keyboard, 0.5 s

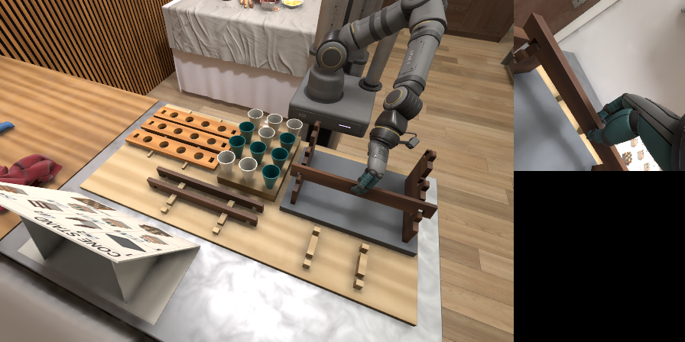R 251 505 372, -34 93 -14, -32 -26 -91, 7, tips 12 30 105, 18 49 106, 3 49 106. Base. Camera 636, 1 77 64, 100 -1 0

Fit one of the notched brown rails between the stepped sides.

> d3 f26 w6 x7
